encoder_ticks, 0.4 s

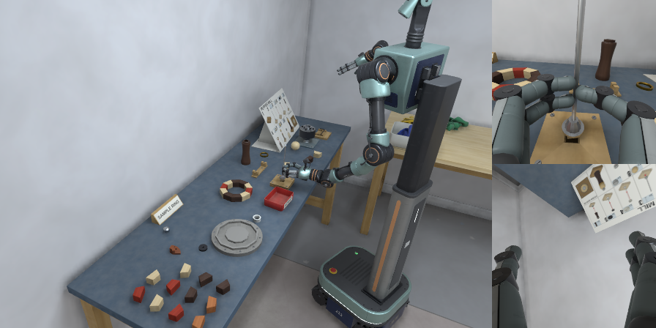R joints 18 26 135 26 -103 -59, 531 -278 455, 72 5 -70, 11 98 18, 126, tips 0 -75 146, 12 74 147, -12 74 147. L joints -26 5 75 39 46 66, 389 374 104, 91 42 0, 42 -91 0, 0, tips 0 10 130, 12 -6 131, -12 -7 131. Torso joints 945. Base. Camera -682 1530 1028, 66 -56 -50, -64 -77 2
2253,2341,3589,2342,876,1374,126,0,-75,146,12,74,147,-12,74,147,1753,2106,2897,2490,2574,2801,0,0,10,130,12,-6,131,-12,-7,131,945,0,0,2048

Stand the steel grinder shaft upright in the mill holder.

2254,2337,3588,2339,875,1371,126,0,-75,146,12,74,147,-12,74,147,1775,2104,2849,2473,2594,2825,0,0,2,125,12,-1,127,-12,-1,127,945,0,0,2048
